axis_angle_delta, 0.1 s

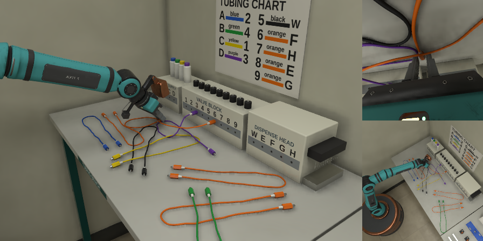R 913 -126 869, 63 0 -78, 1 100 0, 18. Camera 196 -1045 1384, 61 68 -42, 73 -68 -3

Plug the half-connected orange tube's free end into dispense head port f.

position: -0.2 0.0 -0.2; rotation: -0.04 0.99 0.12 0.2
